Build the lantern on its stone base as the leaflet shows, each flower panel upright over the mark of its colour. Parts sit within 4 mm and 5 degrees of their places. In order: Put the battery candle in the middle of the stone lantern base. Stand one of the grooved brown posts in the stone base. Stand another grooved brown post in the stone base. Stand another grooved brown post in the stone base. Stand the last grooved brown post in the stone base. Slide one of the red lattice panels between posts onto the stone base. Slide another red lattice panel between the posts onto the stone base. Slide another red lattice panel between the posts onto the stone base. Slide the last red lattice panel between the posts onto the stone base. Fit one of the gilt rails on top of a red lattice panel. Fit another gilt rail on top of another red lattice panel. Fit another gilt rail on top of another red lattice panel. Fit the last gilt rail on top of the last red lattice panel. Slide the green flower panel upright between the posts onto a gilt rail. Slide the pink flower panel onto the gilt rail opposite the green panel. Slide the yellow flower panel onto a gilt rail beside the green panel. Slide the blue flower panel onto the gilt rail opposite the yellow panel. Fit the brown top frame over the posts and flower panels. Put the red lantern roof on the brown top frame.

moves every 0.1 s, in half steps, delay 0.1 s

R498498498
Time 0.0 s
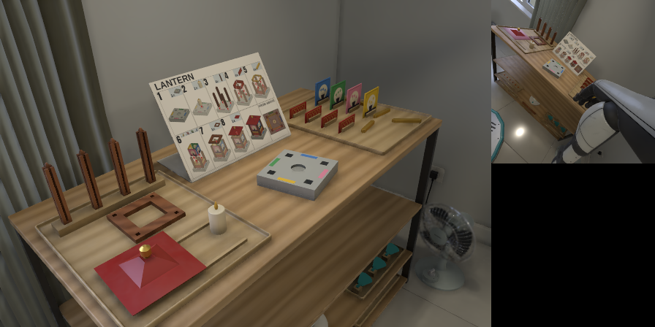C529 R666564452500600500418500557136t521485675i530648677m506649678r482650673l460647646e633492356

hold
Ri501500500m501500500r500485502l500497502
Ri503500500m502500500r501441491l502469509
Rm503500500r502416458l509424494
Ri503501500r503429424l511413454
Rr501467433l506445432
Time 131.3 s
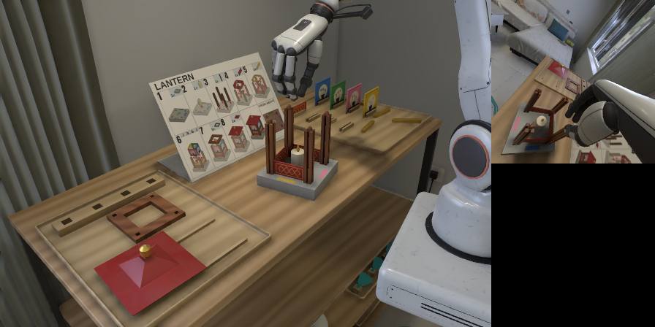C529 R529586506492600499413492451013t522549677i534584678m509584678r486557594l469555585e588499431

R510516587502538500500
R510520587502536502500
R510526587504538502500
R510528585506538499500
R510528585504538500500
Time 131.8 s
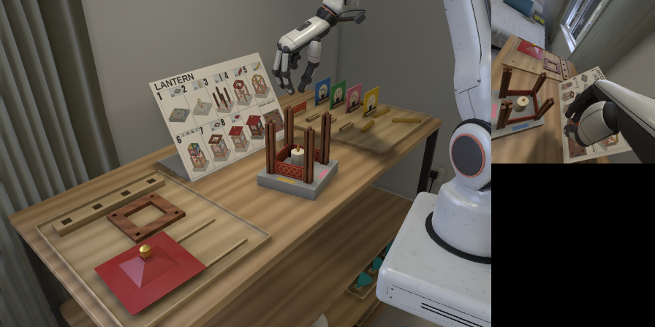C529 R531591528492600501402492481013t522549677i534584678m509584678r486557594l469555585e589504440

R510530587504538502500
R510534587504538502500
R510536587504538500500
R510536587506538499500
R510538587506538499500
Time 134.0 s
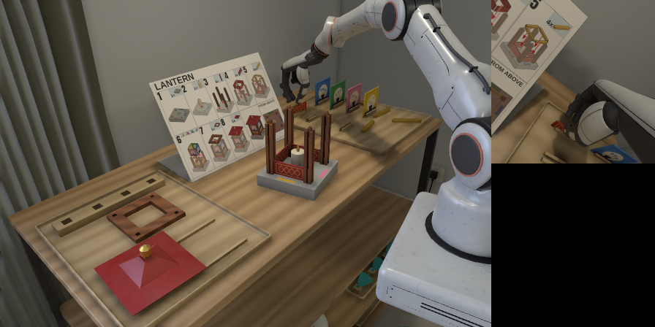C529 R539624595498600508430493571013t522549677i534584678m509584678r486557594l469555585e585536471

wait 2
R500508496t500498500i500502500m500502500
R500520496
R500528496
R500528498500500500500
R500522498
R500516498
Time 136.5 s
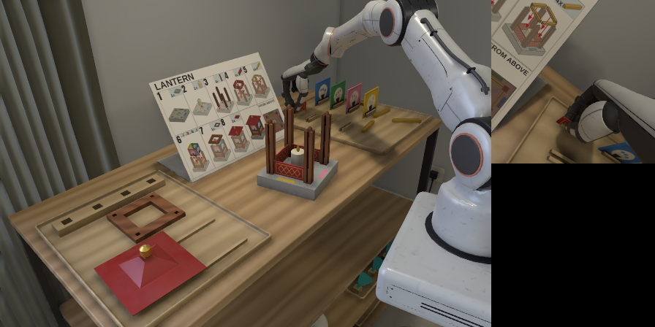C529 R539632595498600507429493571000t521556676i533576678m509576677r486557590l470556581e585539473

R500462496500502500500m500493497r500501496l501501497
R501448490500504500500r500501496l500501497
R500438480500512500500
R501436466500522500500m499492497r500501496l500501497
R502442456500530498500
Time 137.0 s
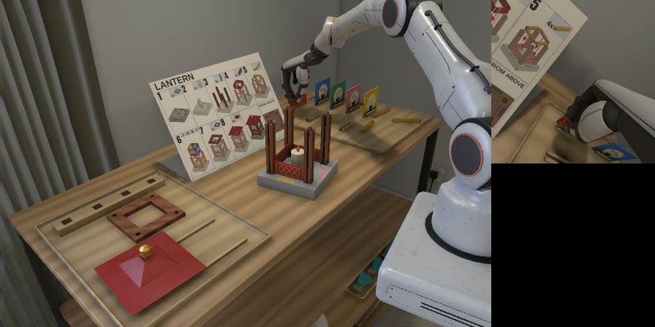C529 R538622593498600507433493574000t521556676i534575678m509577677r486558585l470558577e585533469

R503448449500536498500r500501496l500501497
R501456448500536498500
R501462448500536498500r499502498l500501498
R499468450498534498500
R501470450498534496500
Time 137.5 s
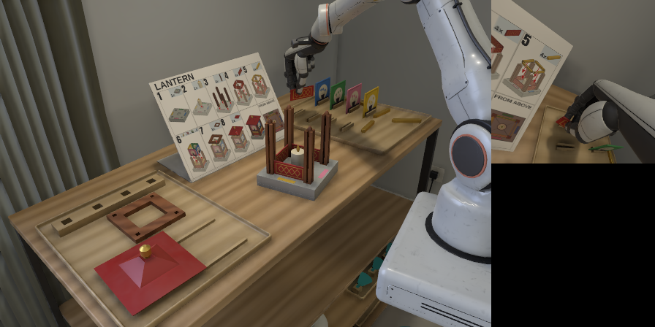C529 R539610580500600508460492591000t521556676i534575678m509576678r486559580l469559573e583514452

R501472450498534496500
R501470448498536496500
R503472447500538496500
R503472447500538496500
R501474448498538498500
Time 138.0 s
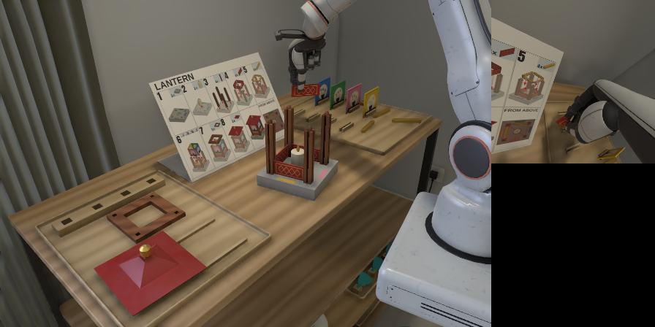C529 R539602566503600507496493600000t521556676i534575678m509576678r485560580l469560572e581504437

R501474448498538498500
R503478447498538496500
R503478447498538496500
R503478447498538496500
R503480447498538496500
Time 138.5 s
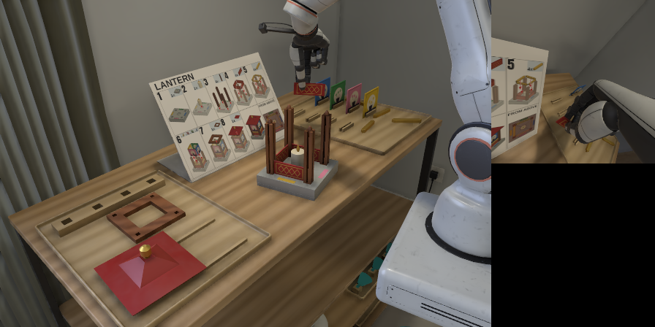C529 R540595552505600506531493595000t521556676i534575678m509576678r485560580l469560572e579500429

R501480448498538498500
R501482448498538498500
R503482447498538498500
R503482447496538498500
R503482447496538498500
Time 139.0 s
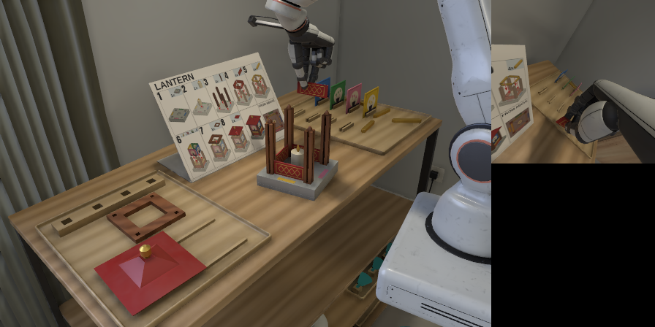C529 R540590538506600504563493577000t521556676i534575678m509576678r485560580l469560572e577499425

R503484447496538496500
R501484450498538496500
R503486449498538498500
R503488447496540498500
R503486449496538498500
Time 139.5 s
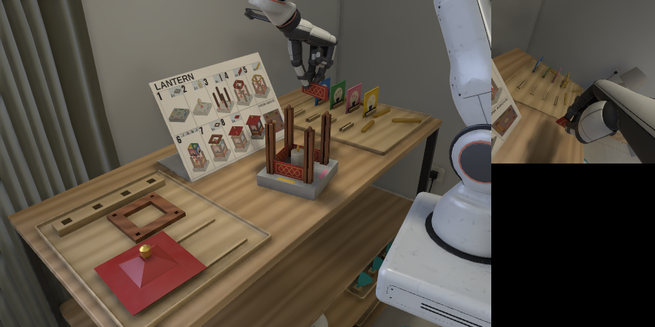C529 R541586524507600502586493550000t521556676i534575678m509576678r485560580l469560572e574499424

R503488449496538498500
R503488447498538500500
R503488447498538498500
R503488447496540498500
R503490447496540500500
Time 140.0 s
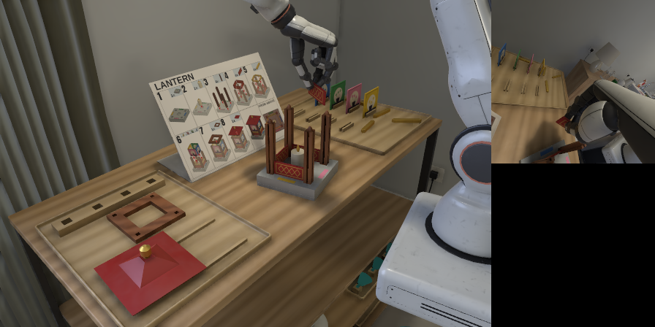C529 R542582510507600499598493517000t521556676i534575678m509576678r485560580l469560572e572500424

R503492449496538500500
R503492447496538498500
R503494447498540498500
R503496449498538500500
R504498451496536500500t503517495r500501499
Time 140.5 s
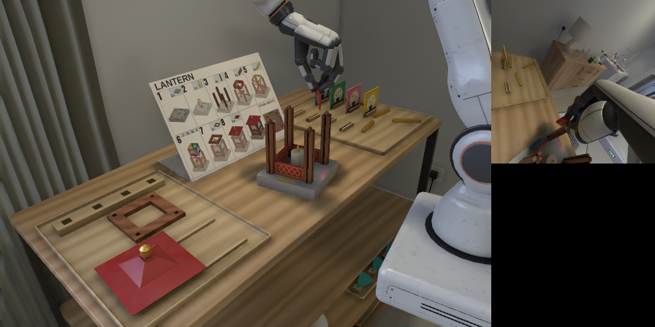C529 R542580496506600497598493480000t521556676i534575678m509576678r485560580l469560572e573500424

R504500451496536500500
R504506457498532498500
R505510465498526498500
R502514476496518500500
R503514484496512500500
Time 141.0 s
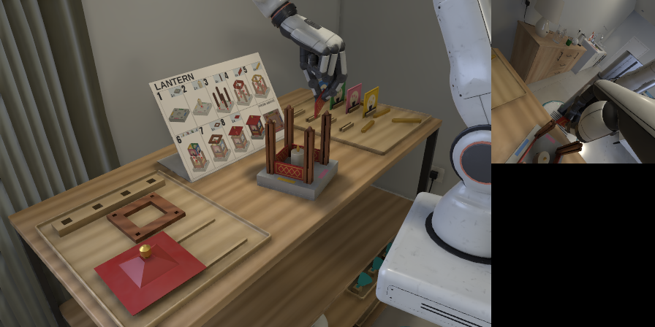C529 R542582485505600495588493454000t521556677i534575678m509576678r486561579l469560572e574499423

R503510492498506500500
hold
hold
hold
hold
hold
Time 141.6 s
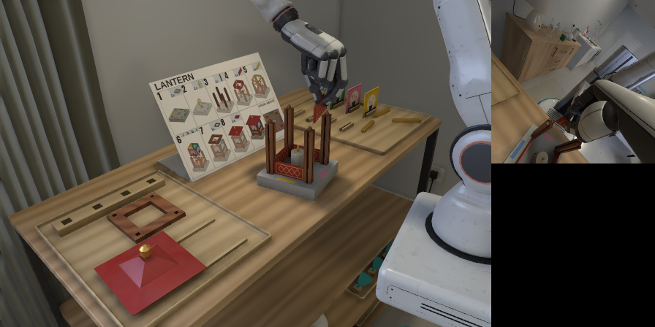C529 R543584483504600493587493451000t521556677i534575678m509576678r486561579l469560572e574499423

hold
R502500500
R502500502
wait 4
R502500498500502500500
R502500500500504502500
R502502500
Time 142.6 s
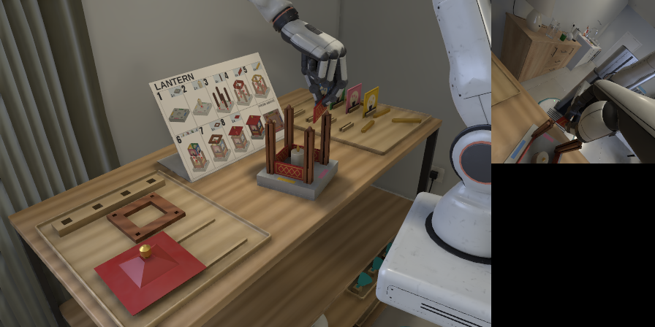C529 R543584483504600493586493450000t521556677i534575678m509576678r486561579l469560572e574499424

R502502500500502500500
R502500498498504500500
R500500500
R502500500500504502500
R502502498
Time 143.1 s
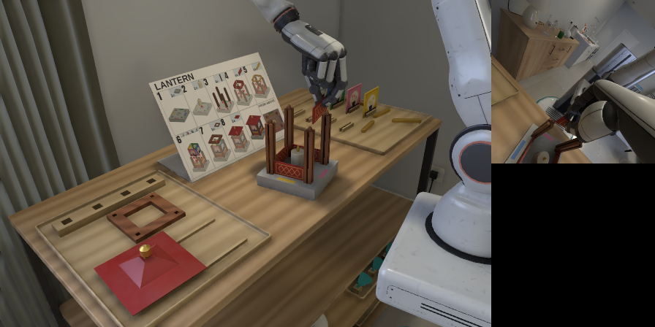C529 R542585484503600492585493447000t521556677i534575678m509576678r486561579l469560572e574500425

R502500500500504500500
R502502500
R502504500498504502500
R502508498
R502508500
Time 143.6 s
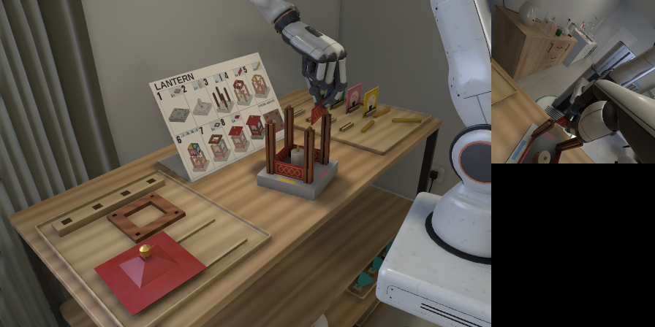C529 R543586484502600492583494444000t521556677i534575678m509576678r486561579l469560572e574500425

R502508500
R502508498
R502510498
R502508500
R502508500
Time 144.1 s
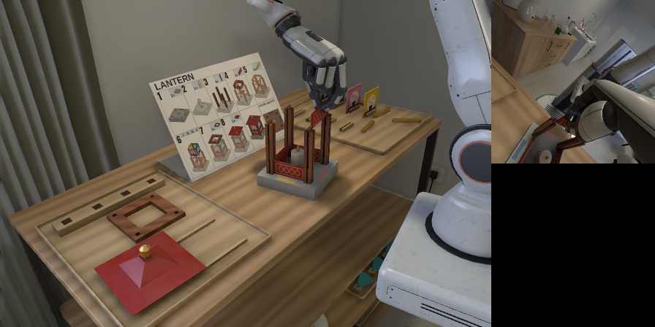C529 R543589484502600491583493444000t521556677i534575678m509576678r486561579l469560572e574500426

R502508498
R502506498
hold
hold
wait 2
R500518500t504517494m499491496
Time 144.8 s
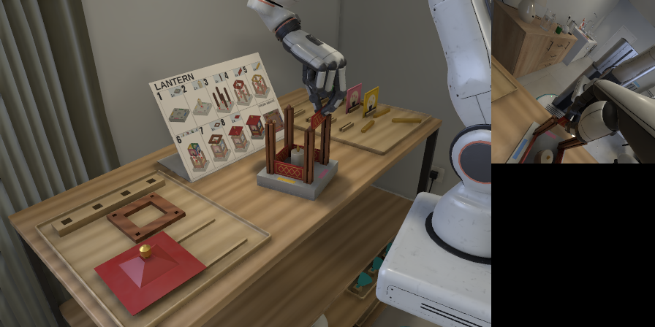C529 R543590484502600491583494444000t521556677i534575678m509576678r486561579l469560572e573501426

R500536498
R500552498500500498500
R502556500
R502564500502502500500
R502562500
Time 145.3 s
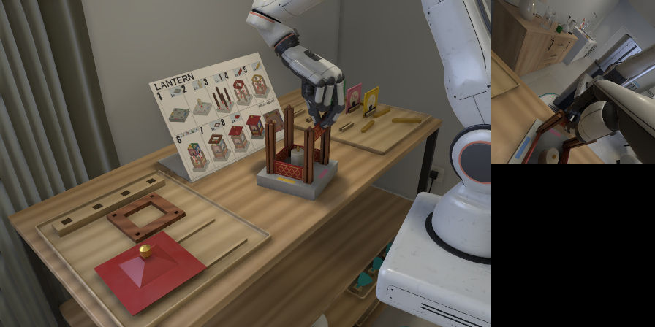C529 R542601484503600491583492444000t522556676i534575678m508576678r486561579l469560572e571503429

R502564498
R502564498
R502558498
R502552500
R500538500
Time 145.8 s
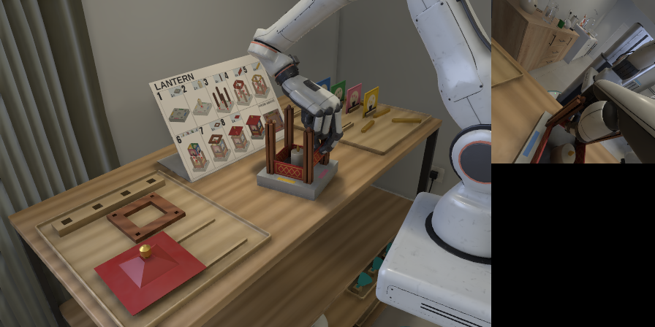C529 R542621484504600492582492443000t522556676i534575678m508576678r486561579l469560572e566508435

R502524498
R502510498
hold
R502500500500500500500
hold
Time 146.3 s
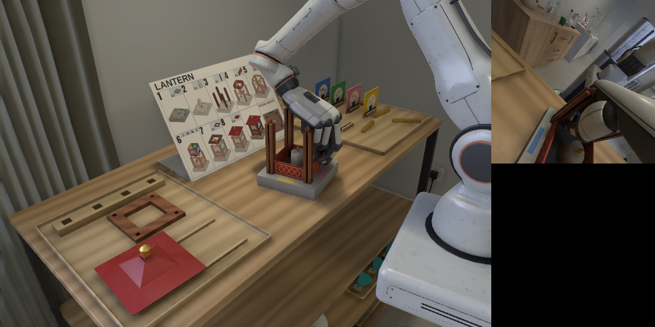C529 R542625484503600492582493444000t522556676i534575678m508576678r486561579l469560572e565509436

hold
Rt502509497i499495498m500496497
Rt501500500i500499500m500499500
Rt500499500i500501500m500501500
Rt500499500i500502500m500502500
Rt500498500i500502500m500502500
Rt500498500i500503500m500503500
Rt500495500i500507500m500505500r500498505l501497503
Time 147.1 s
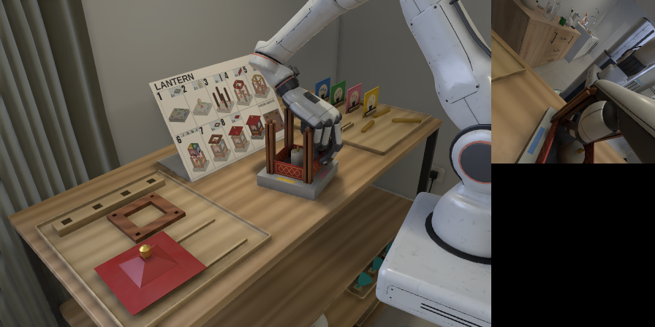C529 R542626484503600492582493444004t522553677i534578678m509579678r486561579l469560572e565509436

Rt500497500i499506500l500498504
Rr500498510l501497508
Rr500498507l500500505
R502492498r500500505l501499503
R502482498r500500503l501500503
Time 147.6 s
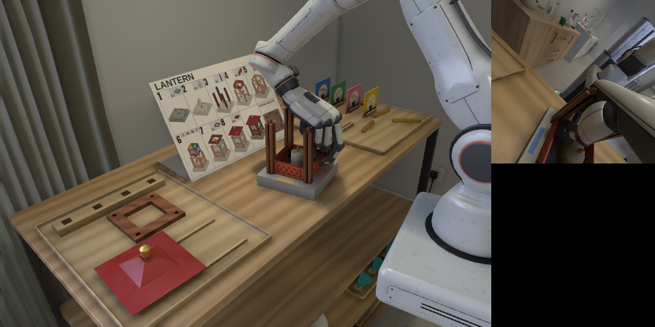C529 R542625484503600492582493444013t521549677i533584678m509583678r486558590l469557580e565508436

R500466498r500500503l501500503
R500450500
R502440500r500499502l500500502
R502436500
R502442498
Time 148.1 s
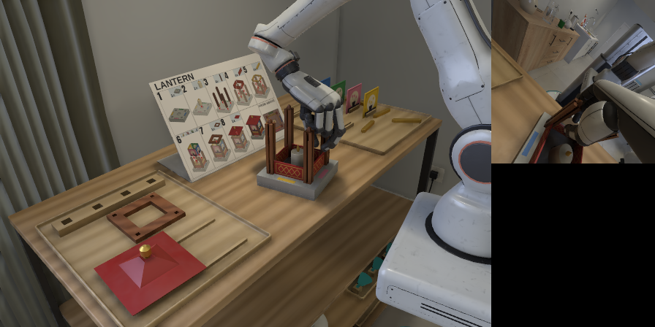C529 R542613484503600492582493444013t522549677i533584678m509583678r486557593l469556583e568505432

R506454495i500499500l501499501
R515470487
R528486473
R542500460
R554510449
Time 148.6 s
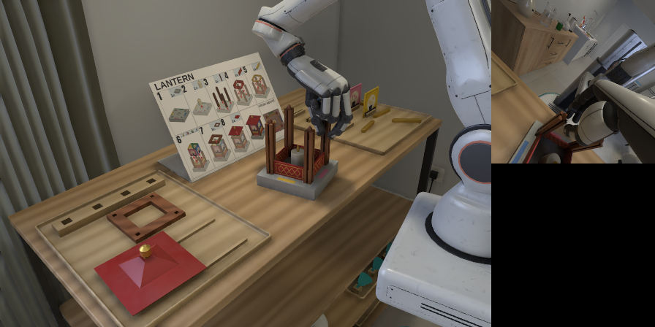C529 R546605480503600492582493444012t522549677i533583678m509583678r486557594l470555585e573501427

R561520440
R561528438
R557534445
R548534455
R533530469
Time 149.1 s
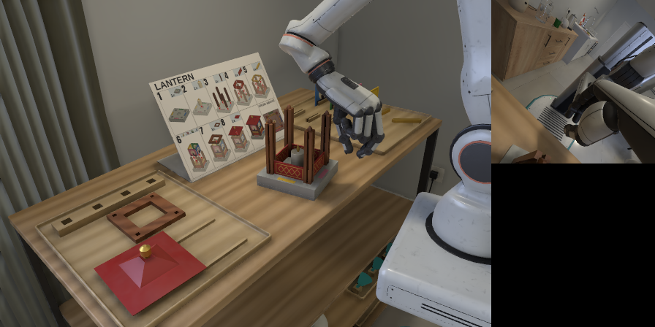C529 R562612465503600493582494444012t522549677i533583678m509583678r486557594l470555585e582495416

R518526480
R509518489
R506508495
R502500500
hold
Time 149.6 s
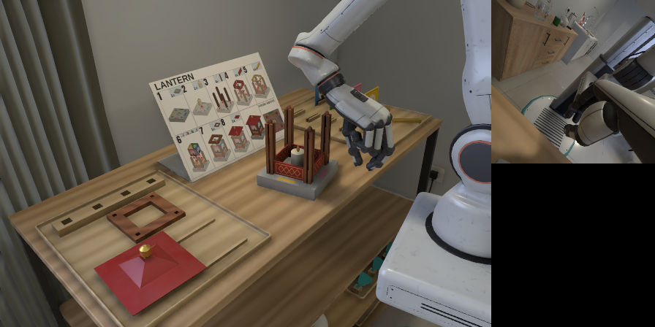C529 R565618461503600492582493444012t522549677i533583678m509583678r486557594l470555585e584494415

hold
Rt499498500i500504500m500499499
Rt499485503i499520504m499491492
Rt499463504i497540504m498476465
Rt500448500i494550500m500479444
Rt502456497i490543494m501490442
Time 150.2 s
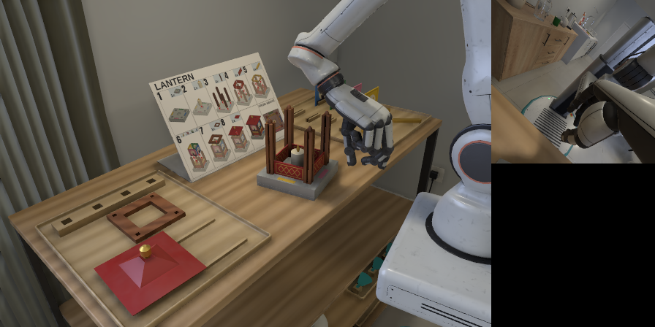C529 R565618461503600492582493444043t520525681i532613683m507564654r486557594l470555585e584494415

Rt501469495i492526494m502500466
Ri494511496
Ri498504499m500501495
hold
Rt500499500
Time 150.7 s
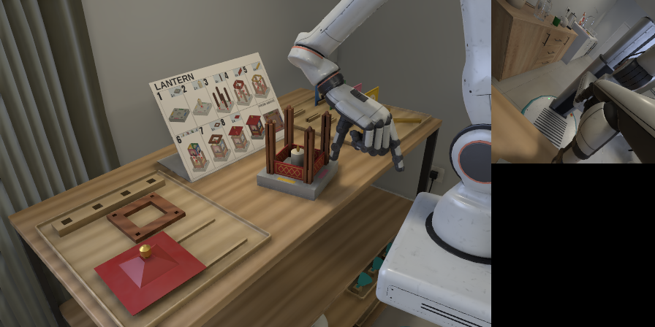C529 R565618461503600492582493444098t522485675i522648676m509561606r486557594l470555585e584494415

B500498500
B498490500
B496480500
B494469500
B493460500
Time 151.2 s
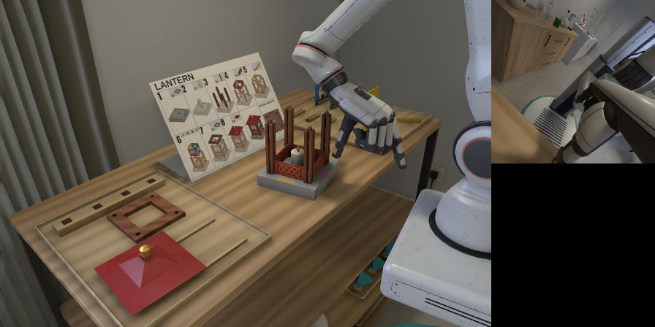C529 R571618466503600492582493444098t521484675i522646677m509561605r486557594l470555585e589494421

B492452500
B490446499
B489441499
B488437500
B488435500
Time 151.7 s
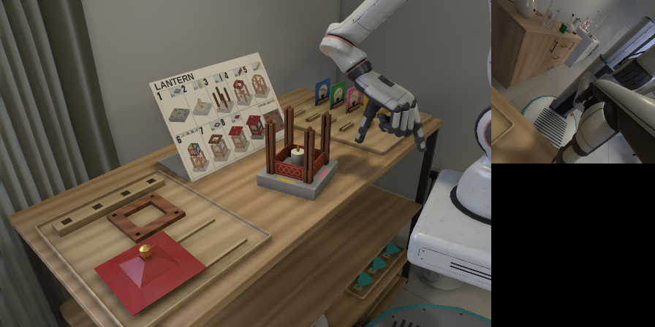C529 R593618488503600492582493444098t521484675i522646677m509561605r486557594l470555585e611494442

B488434499
B489435499
B490440500
B490445500
B491452499
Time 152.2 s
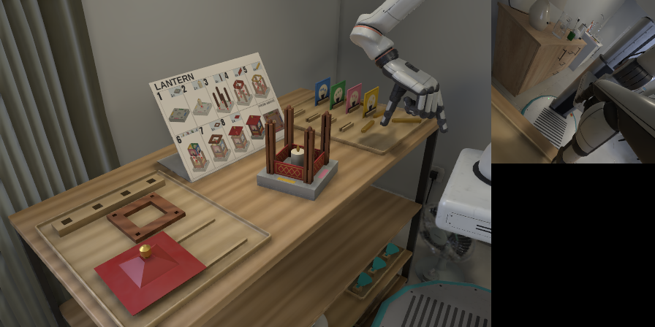C529 R615618511503600492582493443098t521484675i522646677m509561605r486557594l470555585e631494463

B492459499
B494469500
B496479500
B498489500
hold
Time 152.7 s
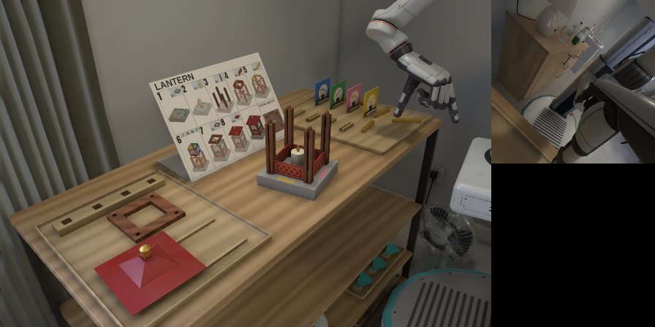C529 R629618524503600491582493443098t522484675i522646677m509561605r486557594l470555585e646494478

hold
hold
hold
R500500502i500499500
R495502509t500506501i500493501
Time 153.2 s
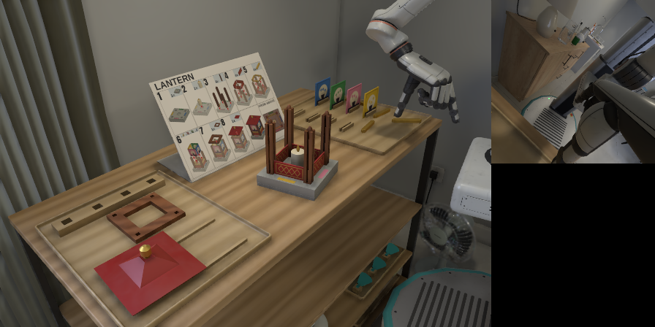C529 R628618524503600492582493443098t522484675i522645677m509561605r486557594l470555585e646495478

R488506519t500511502i500489501
R479510534502502500500t500512501i500492499
R470514547t500513500i500494498
R462520562504502502500t499510500i499493499
R452526573t499511500i499489500
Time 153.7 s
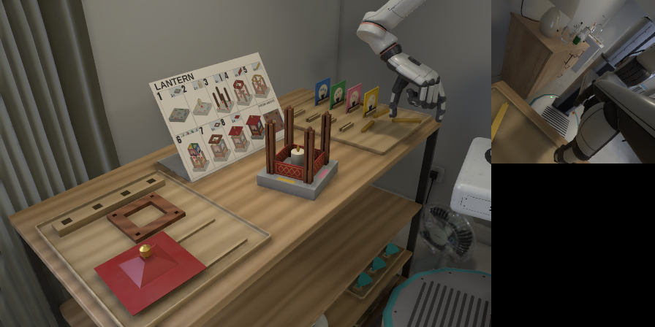C529 R623620533503600492581493442074t522501677i522631678m509561605r486557594l470555585e642497484

R449528579504500502500t500511500i500487500
R447532583506500501500t500510500i500488500
R449532579506502501500t500510500i500488494
R451534575506502501500t500509498i500488486
R460532564506500503500t500509494i502488480
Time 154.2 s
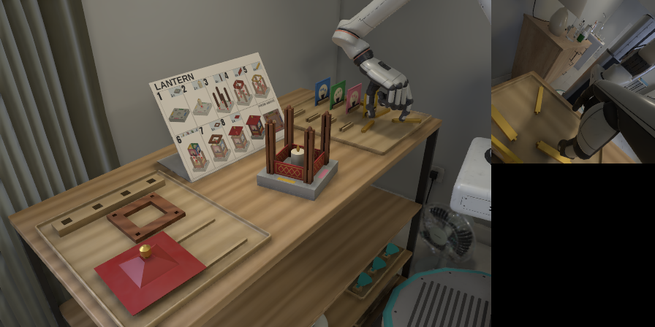C529 R608630557504600495580494440046t521518677i521608672m509561605r486557594l470555585e627513505

R467530551506500503500t500509487i502490485
R479524534t501509484i502490493
R488520519t500503491i501490498
R495510509t502506490i501494499
Rt502510494i501495500
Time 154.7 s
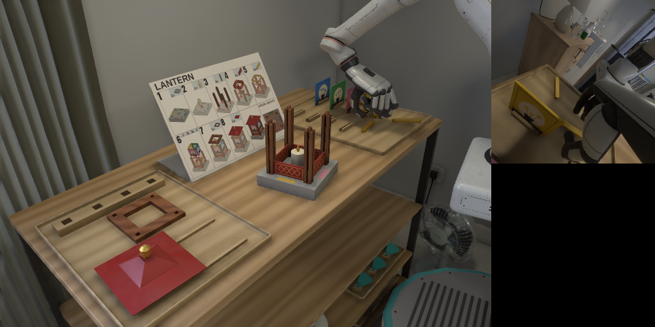C529 R602636566504600497580495440027t522529661i524593657m509561605r486557594l470555585e622521511

R502498498502500502500t502511495
R502498498t501509498i500498500
hold
hold
hold
hold
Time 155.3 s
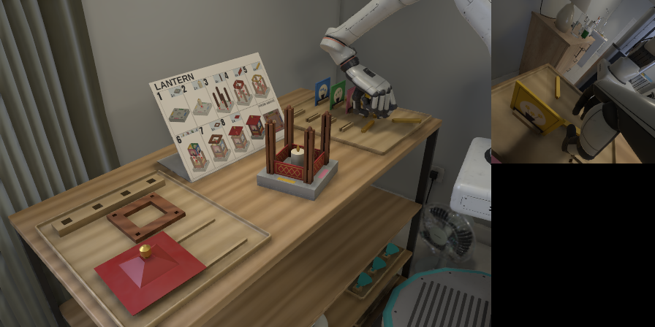C529 R602636566503600498580497440012t524542654i525591657m509561605r486557594l470555585e623520511

R500502500
R500506500
R500508500
R500508500
R498508500502500500500t500497500i500499499
R500508500t500500499i501495498m500501498r500501498l500500498
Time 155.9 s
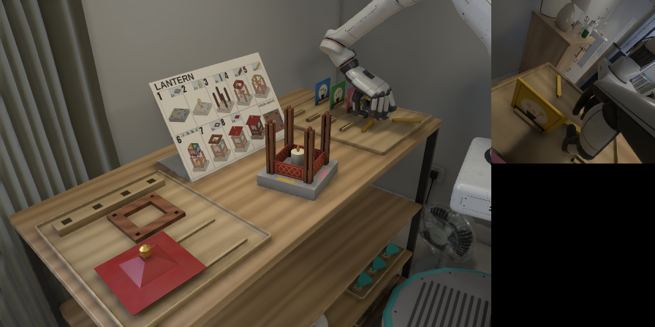C529 R602638566503600498580496440012t524542654i525591657m509561605r486557594l470555585e622521512

R500508498t500501500i500499500m500501500r500501500l500501500
R502508498t500502500i500498500
R502508498t500502501i499502501m500500502r500500501l500500501
R502508500
R500508500
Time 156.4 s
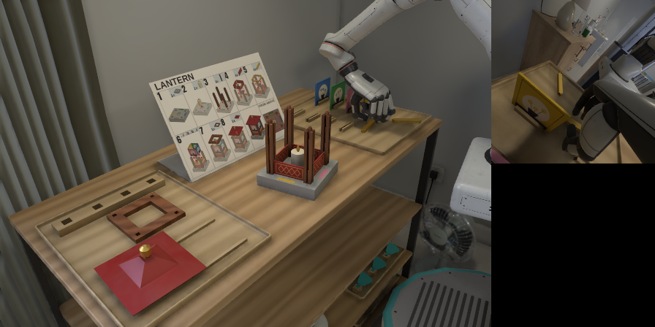C529 R602641566503600499580497440011t524543655i525589656m509562605r486558594l470556585e621523512

R500508500
R500508498
R502508498
R502506498
R502498498
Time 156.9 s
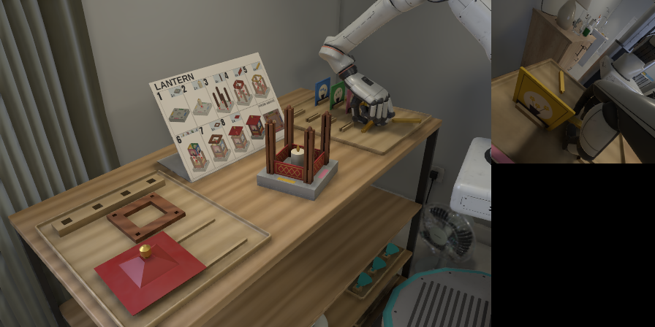C529 R601644566503600499580497440011t524543655i525590656m509562605r486557594l469556585e621524513

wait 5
Rt500501500i500499500
Rt500505500i501495500
hold
Ri500495500
Rt500502500i500495500
Rt500502500i500495500
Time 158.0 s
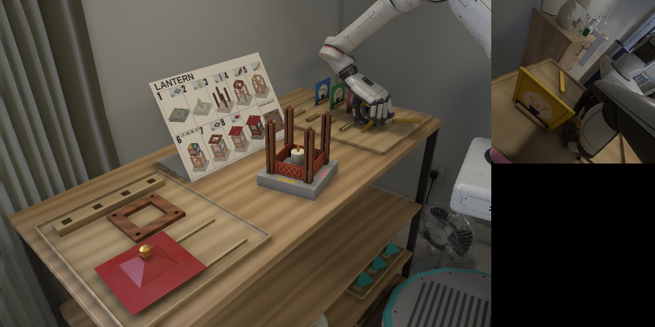C529 R601644566503600499580497440004t524548655i525585657m509562605r486557594l469556585e621524513

Rt500503500i501495500
Rt500503500i501495500
R500500500t500501499i500498499m500500499
Rt501504497i501495497m500500496r500500496l501501497
Rt501508495i501492495m500499495l501501496
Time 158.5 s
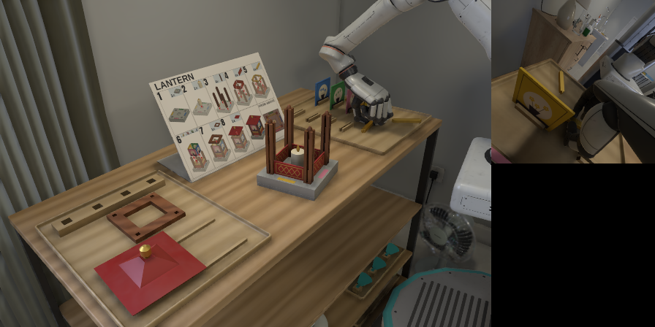C529 R601643566503600499580497440001t524550655i526581657m509562605r486557594l469556585e621524513

R500490498t501508496m500500495r500500496
R497478494500498500500t501508497i501492497m500500495r500500496l501501496
R489468487500490500500m500500496r500500496
R478464476500484500500m500500496r500501496l501501497
R465456465500476500500m500500496r500501496l500501497
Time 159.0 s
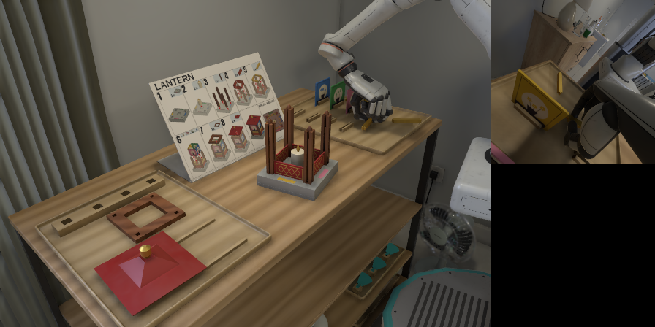C529 R600640565503600499582497442000t524550654i526580656m509562597r486557587l470557579e621522511

R456452456500470498500
R449450450500464498500m500500496r499501496l500501497
R445450449498462498500
R445450447498462498500m500501497r499501497l500501497
R445452445500462498500
